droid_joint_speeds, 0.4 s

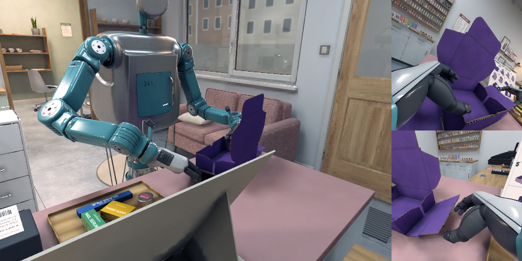R joints 33 44 -29 84 86 -48 9, 543 -228 858, -9 67 -74, 99 13 0, 57, tips 15 11 124, 21 83 125, 4 83 125. L joints 10 17 -9 91 94 -38 -2, 508 110 874, 11 -96 -24, -99 -9 -10, 71, tips 15 -4 124, 21 -90 125, 4 -90 125. Torso joints 306. Base. Camera 1012 -741 1223, -62 72 -31, 76 65 2

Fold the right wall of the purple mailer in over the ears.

[0.19, -0.11, -0.12, 0.04, 0.02, -0.21, -0.37, 0.40, 0.000, 0.000, 0.000, 0.000, 0.000, 0.000, 0.000, 0.000, 0.000, 0.00, 0.00, 0.00, 0.00, 0.00, 0.00, 0.00, 0.26, 0.000, 0.000, 0.000, 0.000, 0.000, 0.000, 0.000, 0.000, 0.000, 0.000, 0.000, 0.000, 0.000]
